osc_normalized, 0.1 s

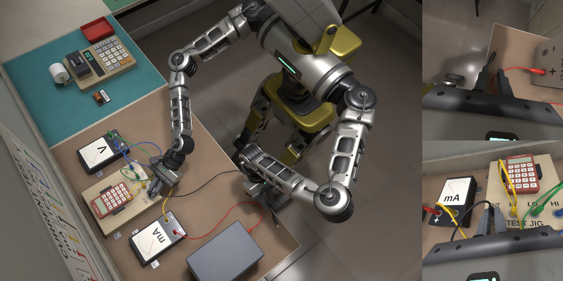R 633 -17 66, 77 16 -62, 21 -98 0, 10. L 334 248 71, 0 58 -82, 100 0 0, 21. Base. Camera 703 400 1182, -28 -37 -89, -81 59 1

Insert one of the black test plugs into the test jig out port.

[-0.001, 0.000, -0.018, 0.000, 0.000, 0.000, 0.99, 0.000, 0.000, 0.000, 0.000, 0.000, 0.000, 0.63, 0.000, 0.000, 0.000]
